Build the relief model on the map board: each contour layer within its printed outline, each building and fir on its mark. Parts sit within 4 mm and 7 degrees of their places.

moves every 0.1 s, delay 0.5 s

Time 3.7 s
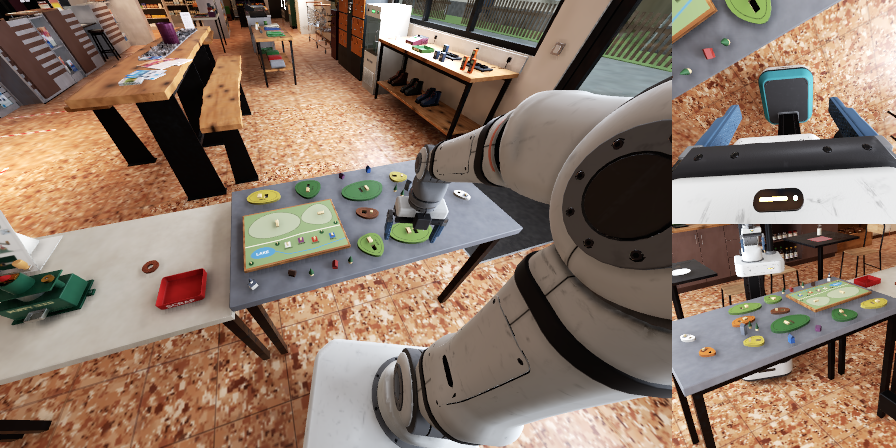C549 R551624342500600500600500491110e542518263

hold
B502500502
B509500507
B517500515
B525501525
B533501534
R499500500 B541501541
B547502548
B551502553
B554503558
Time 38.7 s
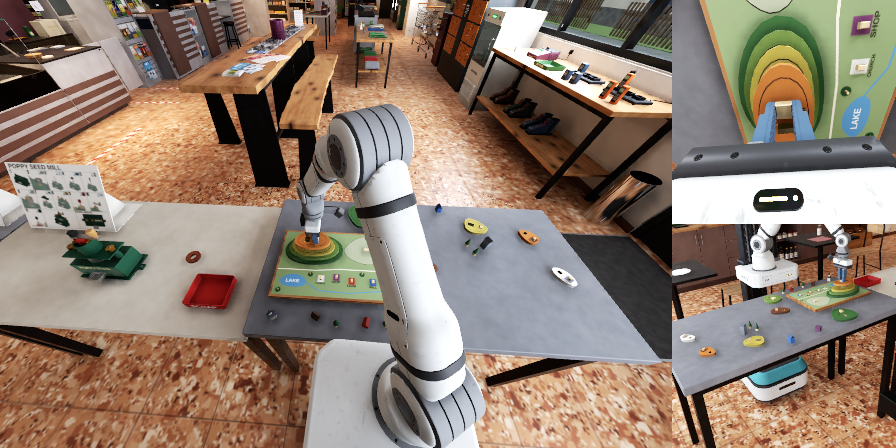C549 R483668376500600500494500400019e512543318

R500506500
R500506500
R500506500
R500504500
R500502500
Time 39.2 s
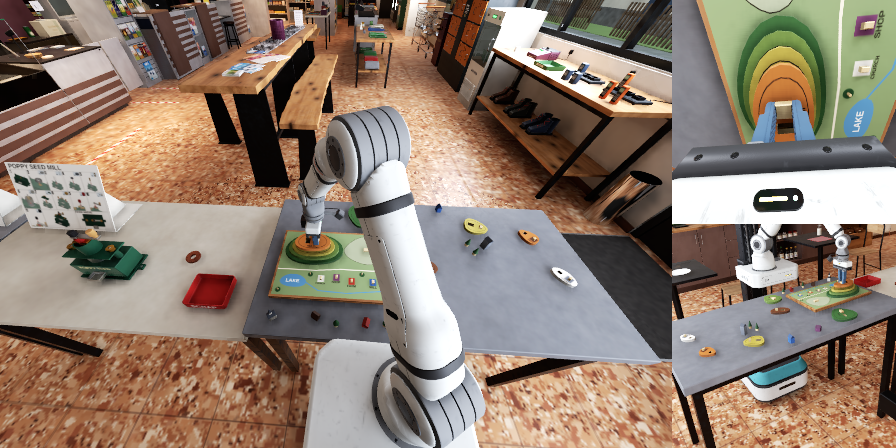C549 R484671376500600500494500400019e511544319

hold
hold
R500501500500501500510
hold
hold
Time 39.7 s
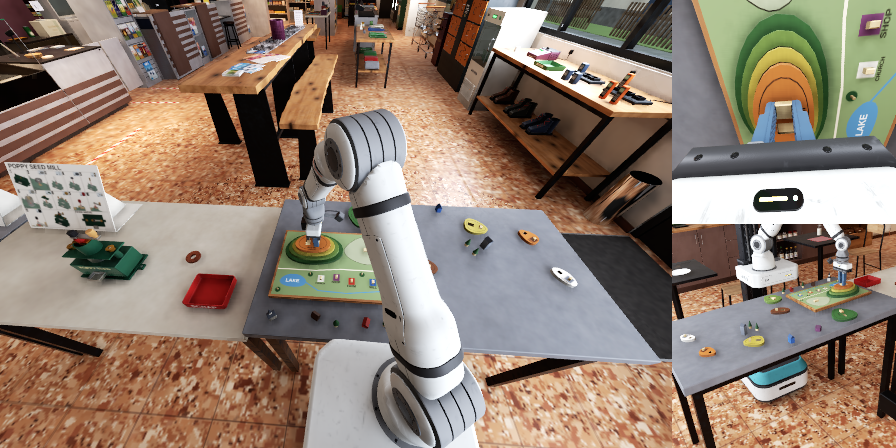C549 R484673376500600500494500400019e511546320

hold
R500496500
R500487500
R508479498
R528478495500503500500
R547484492500506500500
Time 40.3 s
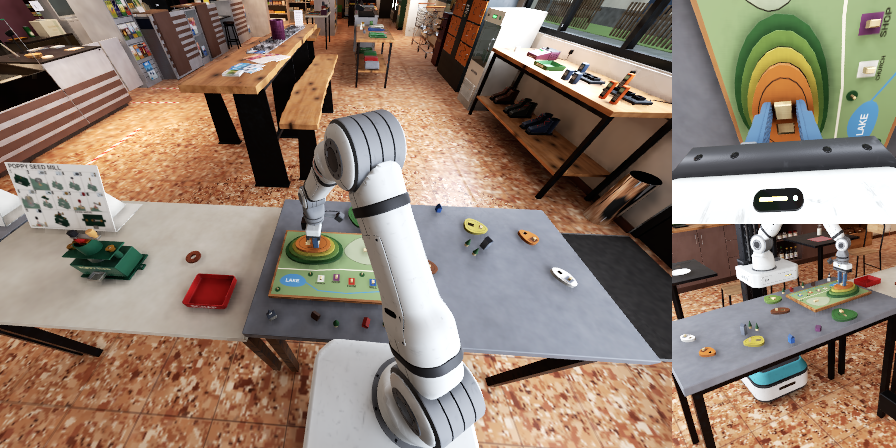C549 R484674376500600500493500400029e511546321

R558493490500508500500
R562500489500508499500
R563505489500508499500
R563507489500508500500
R563509489500508500500
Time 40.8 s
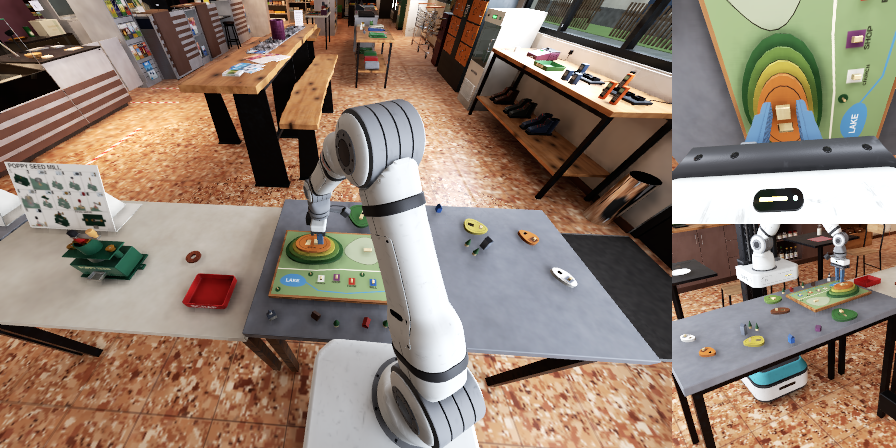C549 R496665374500600500487500401029e518539315

R563510489500508499500
R563511489500508499500
R563511489500509499500
R564510489500509499500
R564510489500508499500
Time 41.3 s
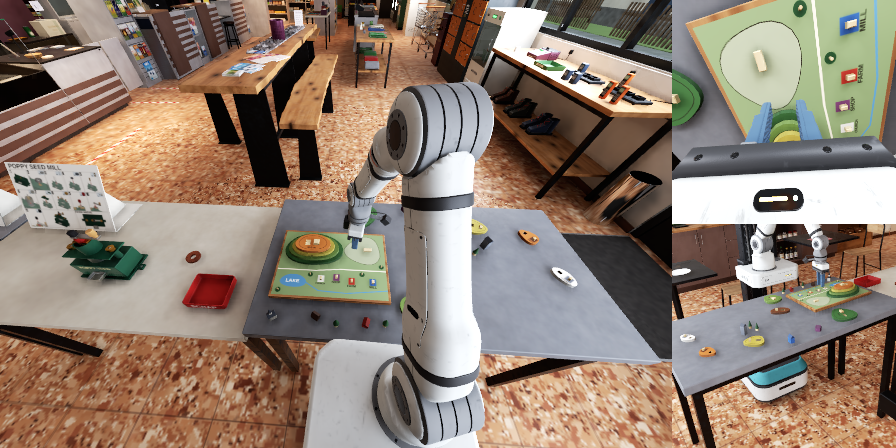C549 R526668369499600500474500403029e533535313

R564510489500508499500
R562511489500508499500
R559511490500508499500
R551513491500506500500
R537514494500504500500
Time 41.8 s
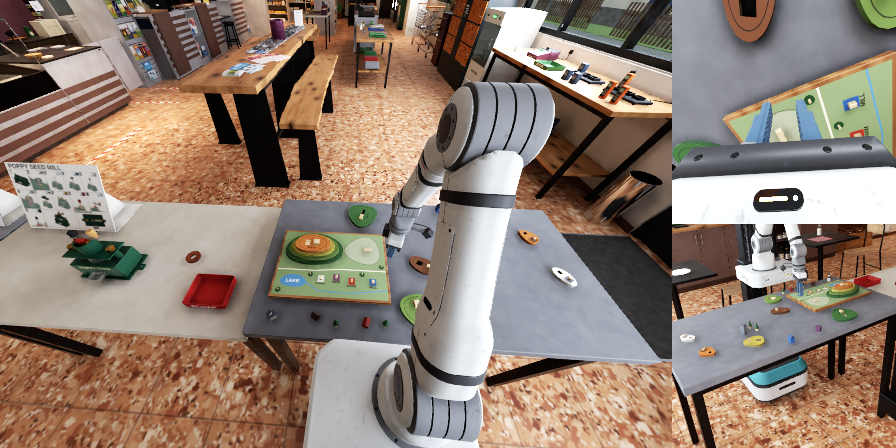C549 R561674362500600500459500409029e550536314

R522512497500503499500
R509507499
hold
hold
hold
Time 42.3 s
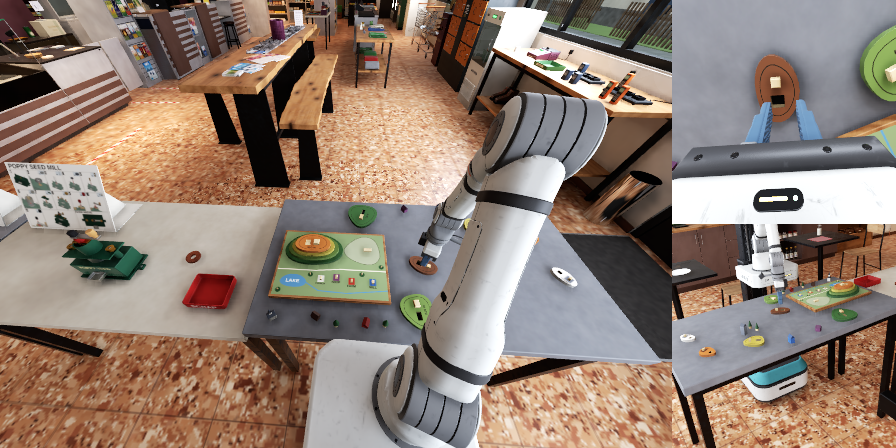C549 R586680358499600500449500414029e566540315

R501505500
R502511500
R502515500
R501513500500500500478
R500508499
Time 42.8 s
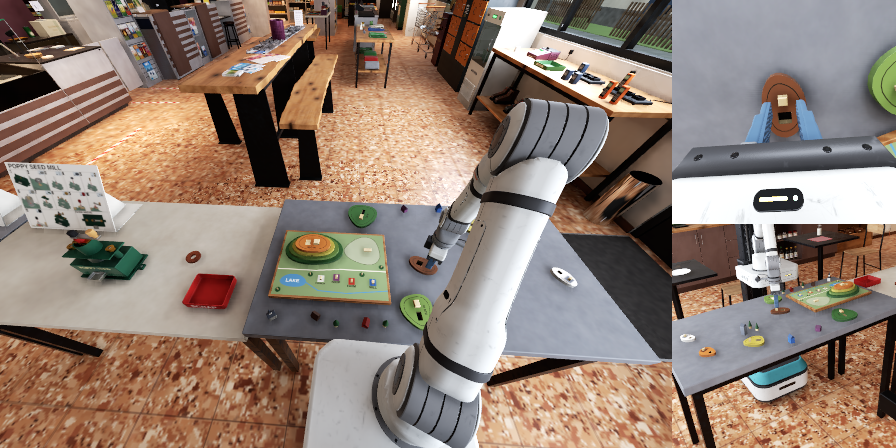C549 R587681358500600501448501414029e568541316

hold
R500500500
hold
hold
R500498500
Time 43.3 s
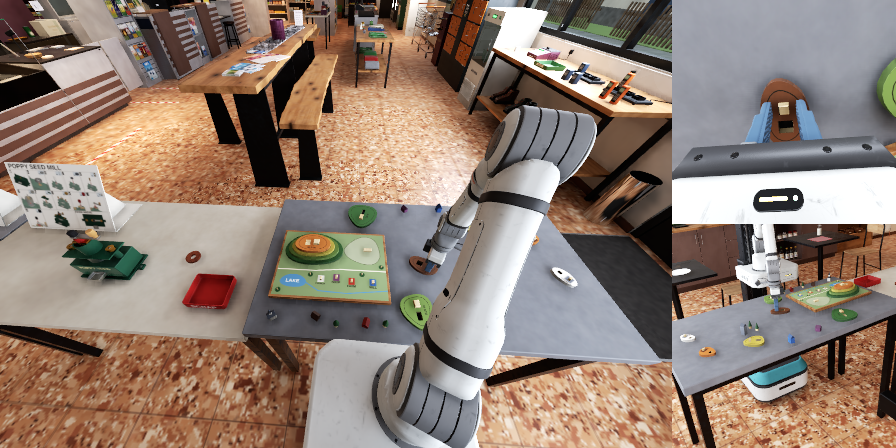C549 R588687357500600500448500414029e570545320

R499489500500499500495
R496477501500496500500
R484467502500485500500
R470465504499473500500
R459471506499464500500
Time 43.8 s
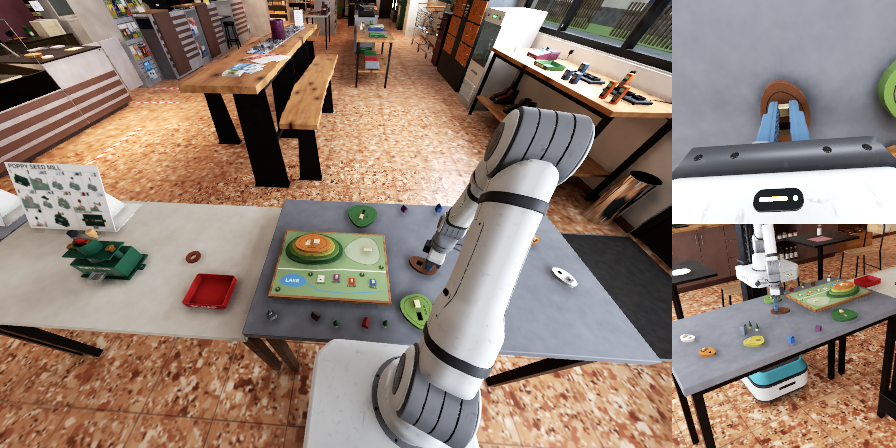C549 R588687357500600500448500414012e570545320

R456480508500460500500
R455488508500458500500
R455493507500458500500
R454497507499459501500
R455499507499459501500
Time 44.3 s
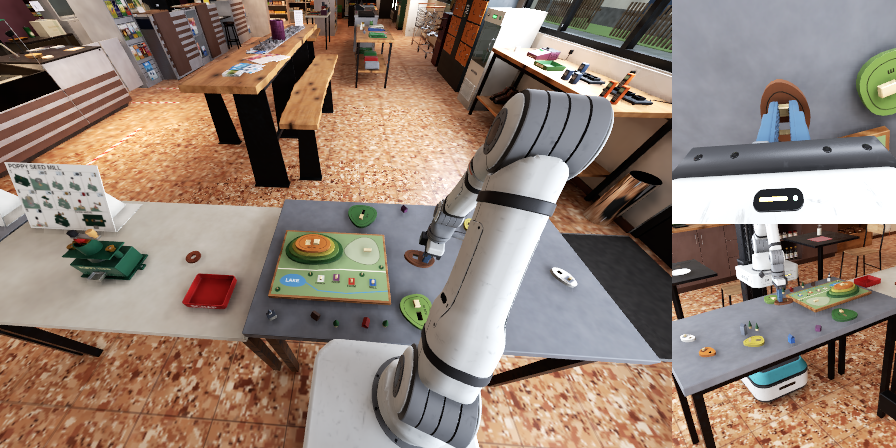C549 R575671360501600500487500401012e560536312

R455500507500458501500
R455500507500458500500
R455500507500459500500
R455499508500459500500
R454495508500459501500
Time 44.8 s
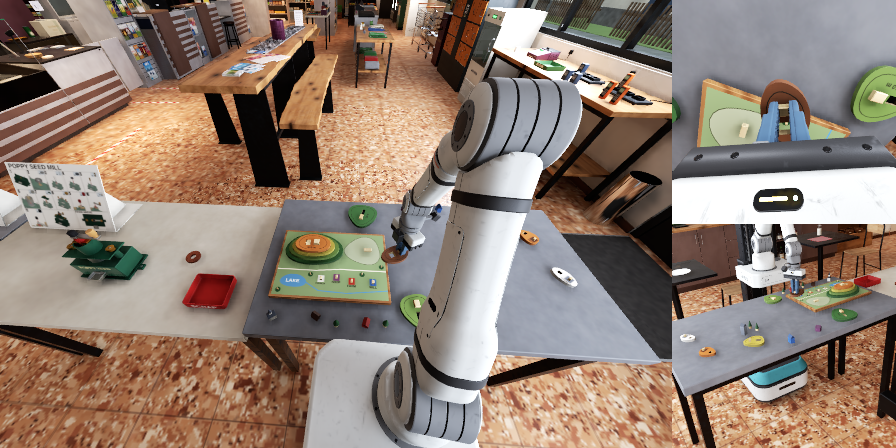C549 R552669364500600500558499419012e547533311

R454491507500459501500
R455489507500458500500
R455489507500458500500
R455489507500459500500
R455490507500459501500
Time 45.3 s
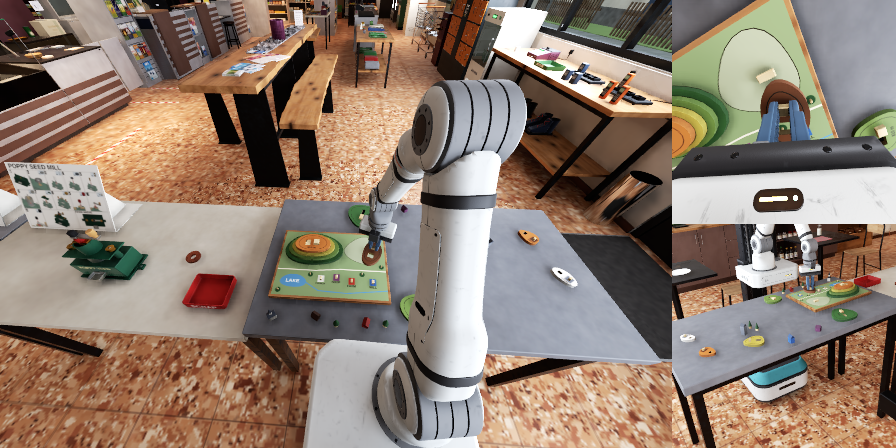C549 R531668367501600500596499472012e536534313

R455491507500458500500
R455492507500458500500
R455495508500459500500
R455498508500459500500
R457502507500460500500
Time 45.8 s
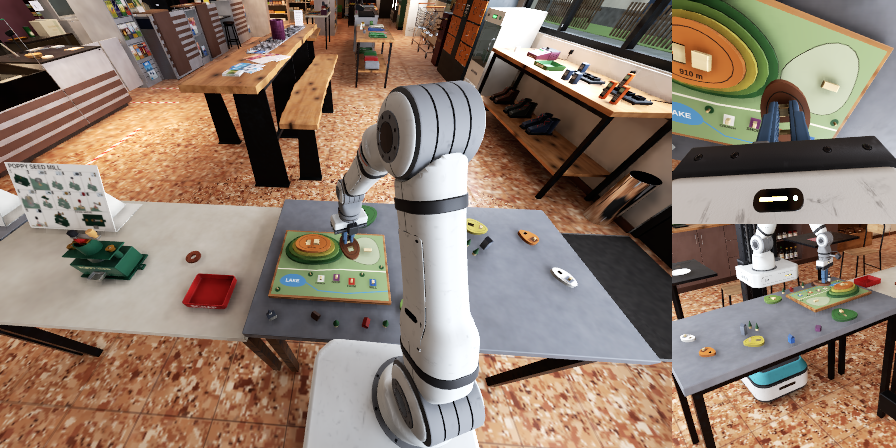C549 R507663371500600500589500545012e525535311

R460505506500463501500
R470510504500472501500
R481513503500482500500
R491510502500492500500
hold
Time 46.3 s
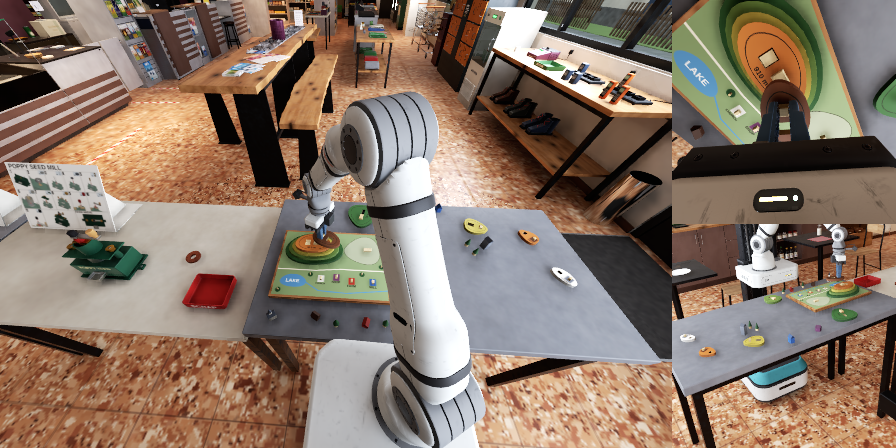C549 R484661375501600500535499594012e514539313

hold
hold
hold
hold
R500502500
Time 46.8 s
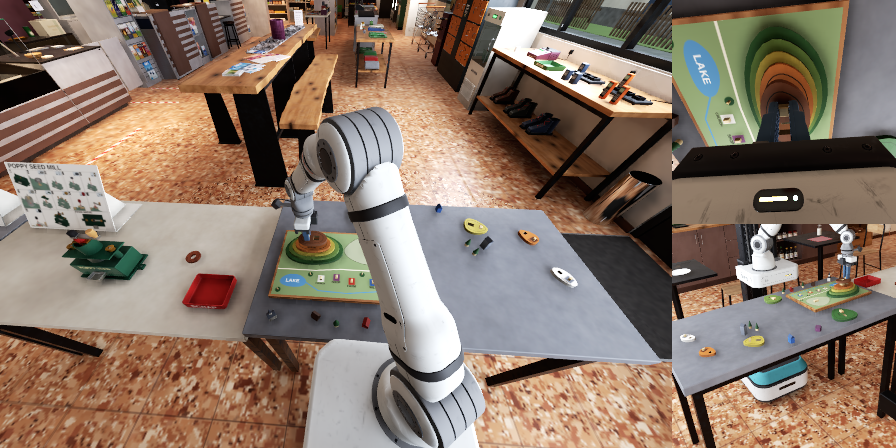C549 R475666377500600500507500600012e508544317

R499504501
R499506501
R499506501500499500500
R500506500
R500505500
R500505500
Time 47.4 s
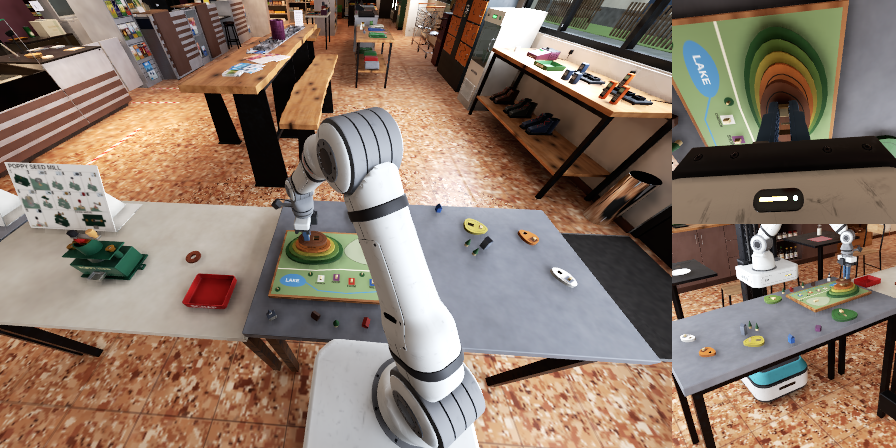C549 R475666377500600500507500600012e508544317

R500505500
R500505500
hold
hold
R500501499500500500510
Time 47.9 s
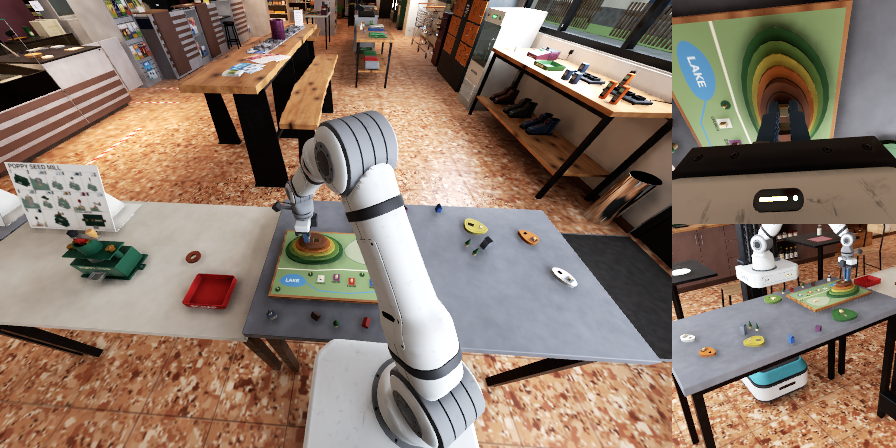C549 R475669377500600500506500600012e507546319

hold
hold
hold
hold
R501494500
R502483501500500500521
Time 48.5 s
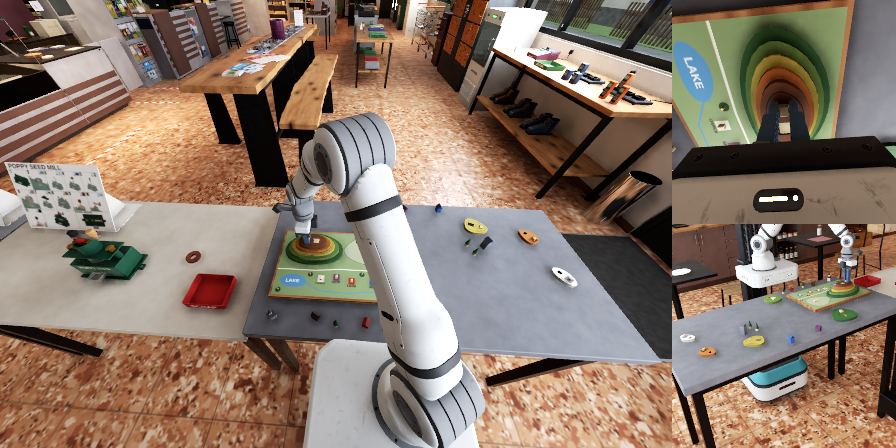C549 R475670377500600500506500600012e507546319

R513477511500502500500
R530481525500505500500
R545493537500507500500
R551505542500508500500
R552513542500508500500
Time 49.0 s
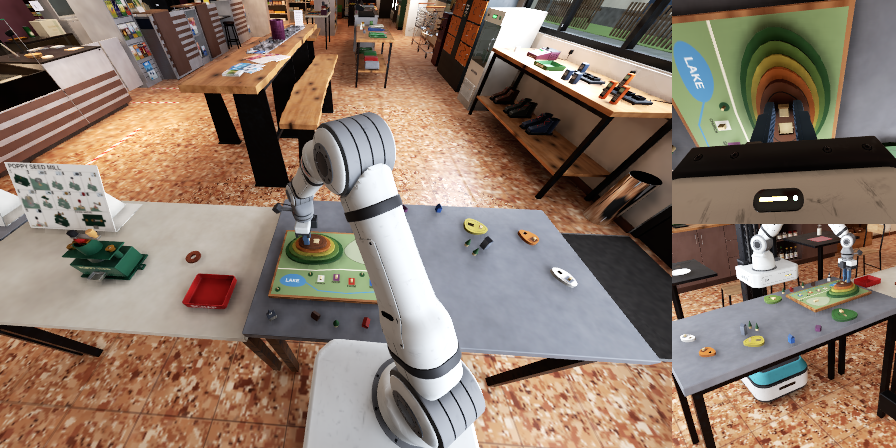C549 R475669377500600500506500600026e508545318

R551518542500508500500
R551520542500508500500
R551520542501507499500
R550520541501507499500
R548520539501507500500
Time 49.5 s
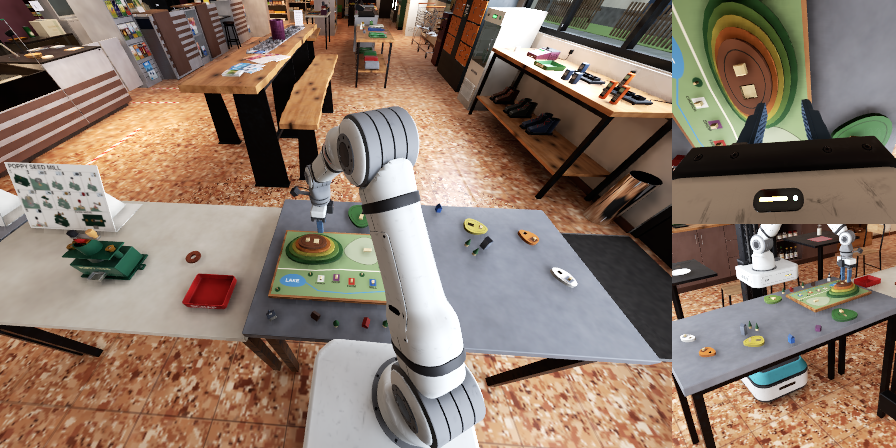C549 R496666394500600500518500598043e519548326

R540519533501506500500
R528516523501505499500
R515511512
hold
R501501501500500500500
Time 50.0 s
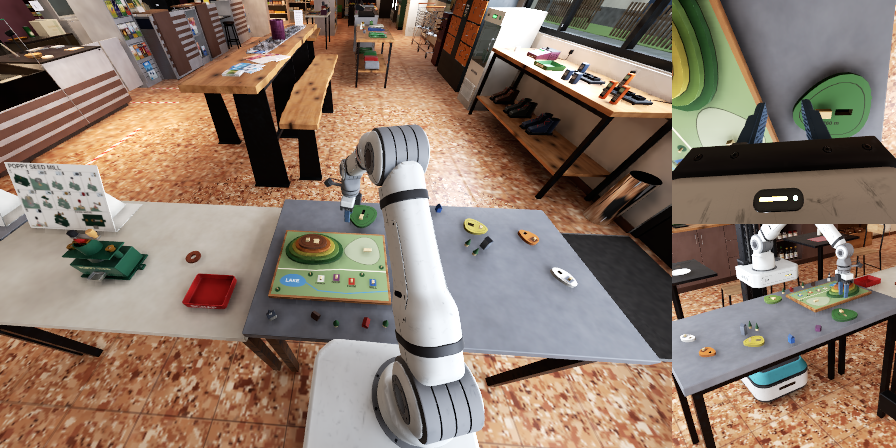C549 R522676415500600499531501595043e531563341

hold
hold
R499501500
R499506500
R498512500
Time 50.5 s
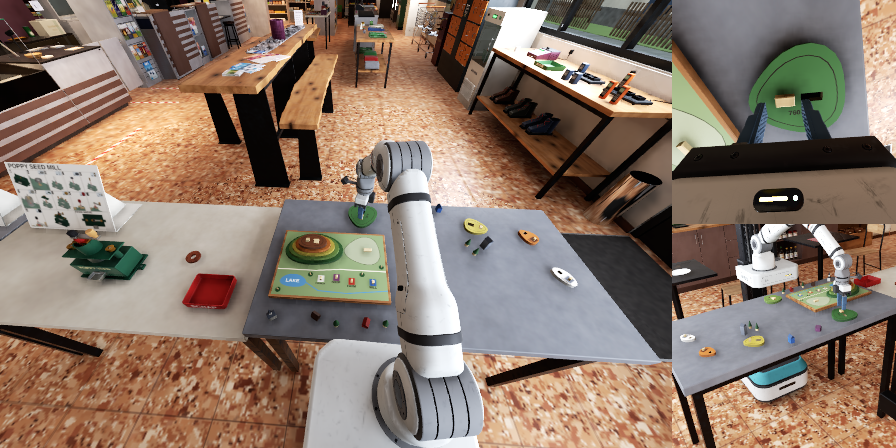C549 R530681422500600500535500594043e535569345

R499515500
R500513500500499500472
R500508499
R500503500
hold
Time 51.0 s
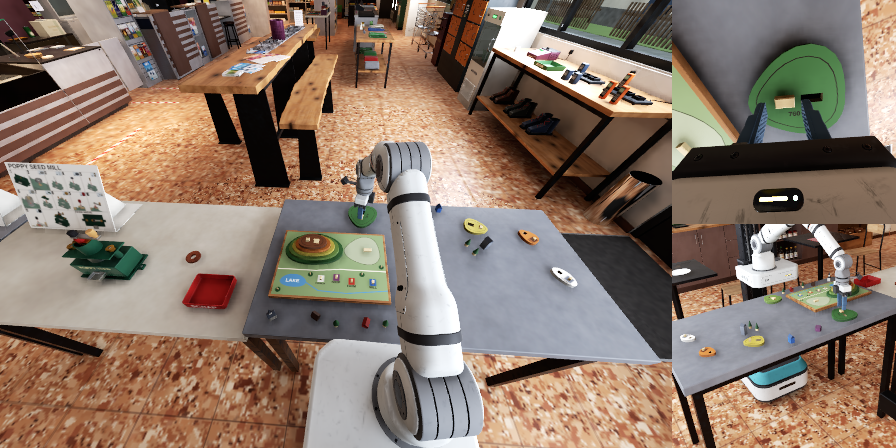C549 R530683422500600500535500594043e535571346

hold
hold
R500498499500501500500
R500490497500503500500
R499480492501507500500
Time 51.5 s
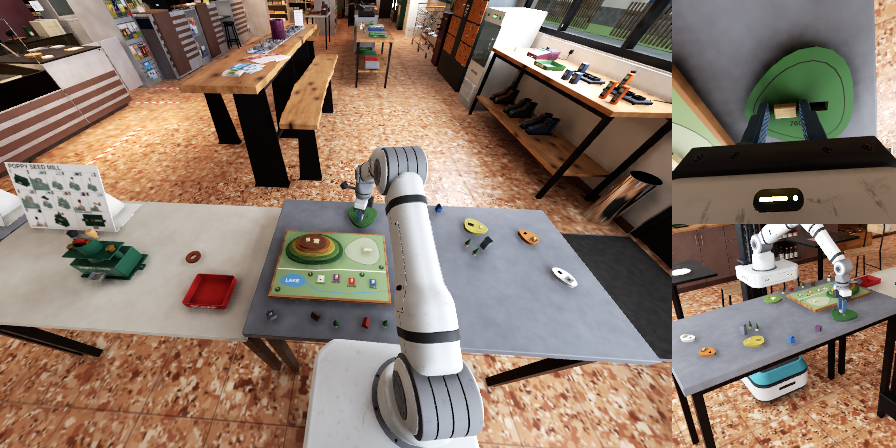C549 R530687422500600500534500594028e535573348

R496476477501518500500
R494479460500531500500
R493482450499539500500
R492483448499541501500
R492486447500542501500
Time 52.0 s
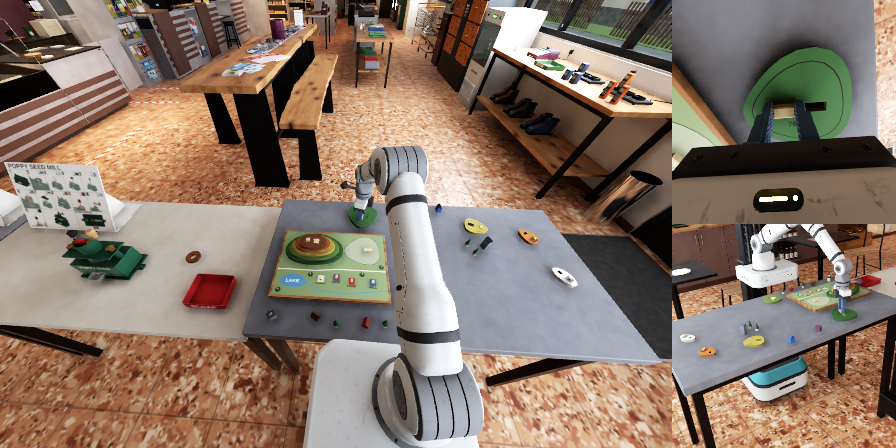C549 R529684420500600500538500592026e535570345

R492489447500542500500
R492495448499540500500
R493501453499537500500
R495509465499529501500
R497513478500518501500
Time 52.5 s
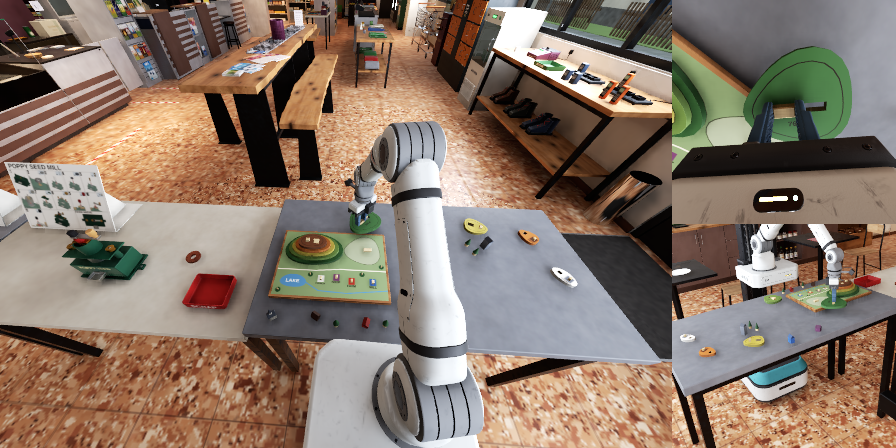C549 R526675400500600500582500557026e533550331

R498510490500508500500
R499504496
hold
hold
hold
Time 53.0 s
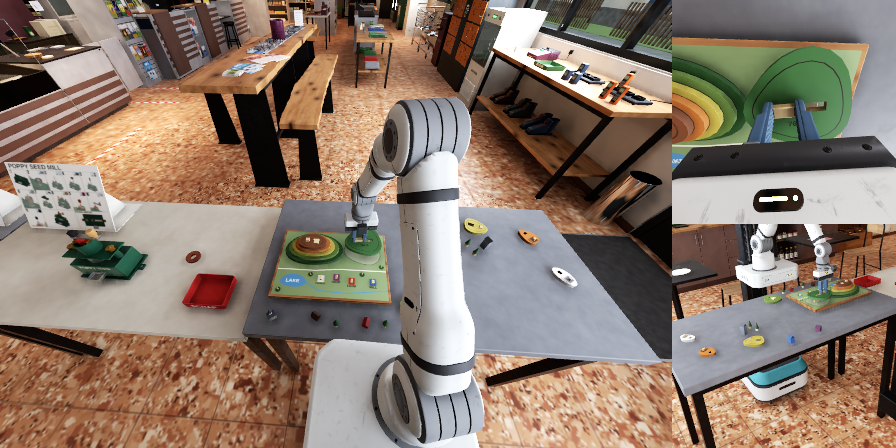C549 R523676377500600500600500496026e531542323

R501502501
R501504501
R502505502
R501505501
R501505500
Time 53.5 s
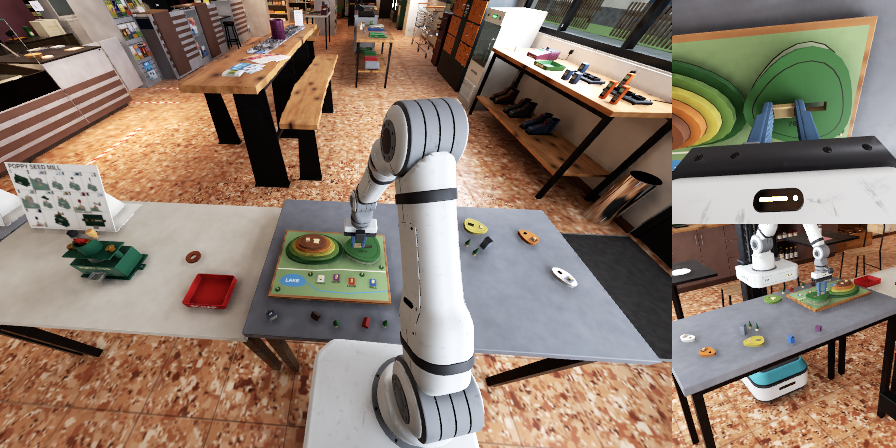C549 R523677375500600500600500494026e531542323

R500506500
R500506500
R500506500
R500505499
R500503499500501500500
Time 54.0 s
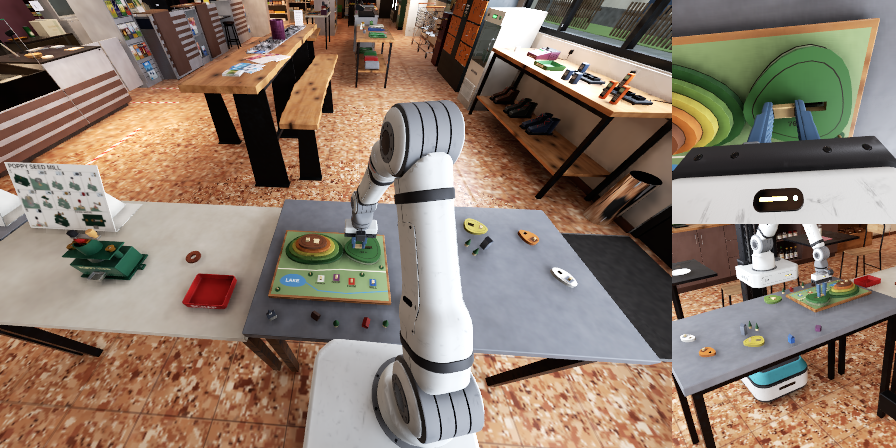C549 R523680376500600500600500494026e531544325

hold
hold
R500499500500500500500
hold
hold
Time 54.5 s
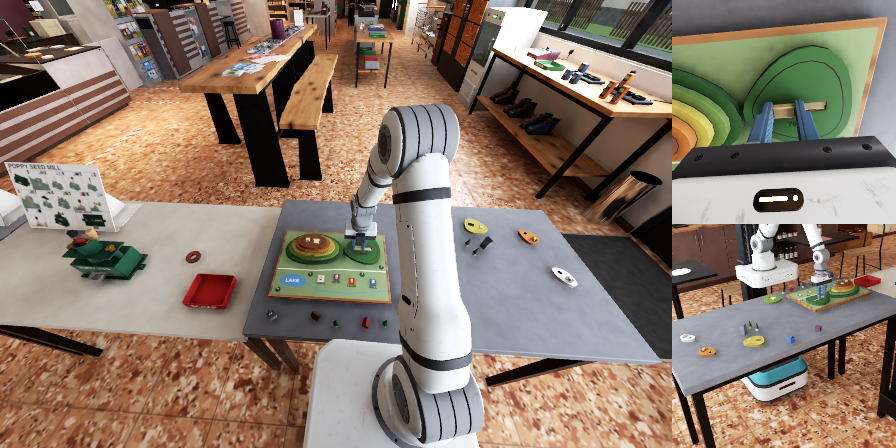C549 R523683376500600500600500493026e530546326

hold
R500500500500500500510
R500500500500500500507
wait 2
R500499500
R500491499
R498482498500500500507
R486476487500497500500
R470477474500493500500
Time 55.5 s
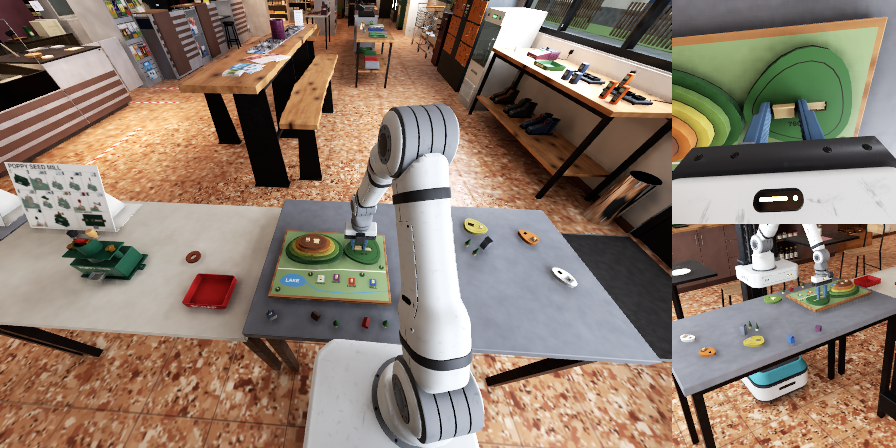C549 R523683376500600500600500493033e530546326

R457483463500490500500
R452490458500488500500
R450494457499488500500
R449495457499488500500
R449495456499488501500
